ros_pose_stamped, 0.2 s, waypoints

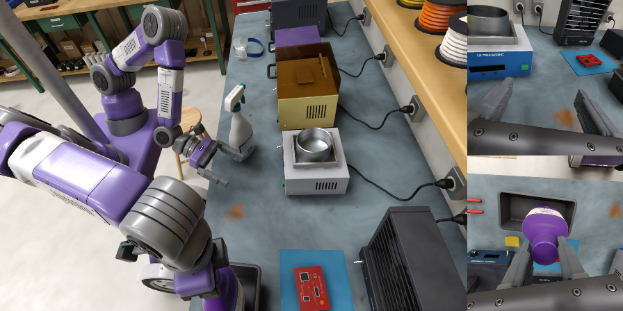R 462 -477 1162, -1 0 -100, -23 97 0, 38. L 445 -125 1001, 85 -36 -38, -39 -92 0, 94. Camera 590 -604 1635, -17 63 -75, 98 7 -16
right_pose: {position: {x: 0.4619, y: -0.4771, z: 1.1616}, orientation: {x: 0.117, y: -0.993, z: 0.000, w: 0.003}}
right_gripper: {position: 0.0382}
left_pose: {position: {x: 0.4453, y: -0.1251, z: 1.0015}, orientation: {x: 0.813, y: -0.163, z: 0.548, w: 0.110}}
left_gripper: {position: 0.0938}

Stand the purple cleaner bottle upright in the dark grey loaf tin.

right_pose: {position: {x: 0.4610, y: -0.4766, z: 1.1446}, orientation: {x: 0.116, y: -0.993, z: 0.000, w: 0.003}}
right_gripper: {position: 0.0290}
left_pose: {position: {x: 0.4450, y: -0.1245, z: 1.0018}, orientation: {x: 0.813, y: -0.164, z: 0.548, w: 0.111}}
